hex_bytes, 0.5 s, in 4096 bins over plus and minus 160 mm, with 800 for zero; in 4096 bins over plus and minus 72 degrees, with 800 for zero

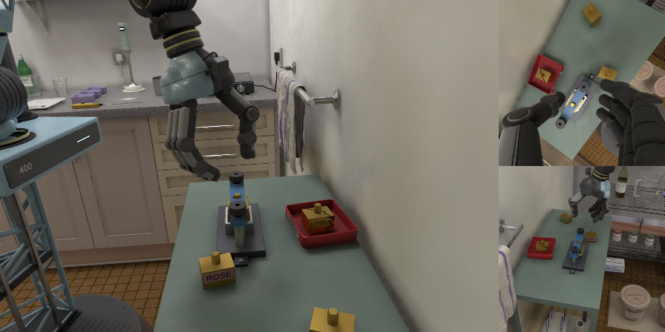R -52 213 559, 27 95 -12, -83 17 -53, 60, tips 0 -42 176, 30 40 178, 0 42 178, -30 40 178. Camera 403, -2 38 92, 100 5 0

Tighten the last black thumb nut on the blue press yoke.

7DB8106A686D91C4A19A2800800800800800800800800800800800800
